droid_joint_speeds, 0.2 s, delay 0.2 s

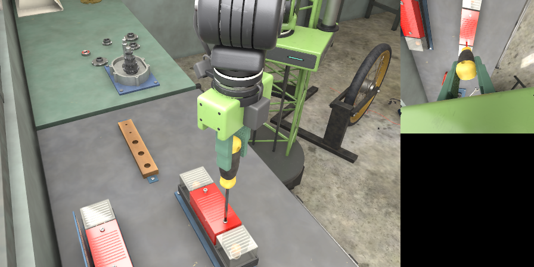R joints -14 48 58 0 73 117, 1032 238 1180, 0 1 -100, -97 23 0, 30. Torso joints 706. Base. Camera 1406 380 1566, -68 -36 -64, -47 88 0

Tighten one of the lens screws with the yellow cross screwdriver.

[0.00, 0.00, -0.02, 0.00, 0.01, 1.54, 0.80, 0.000, 0.000, 0.000, 0.00]
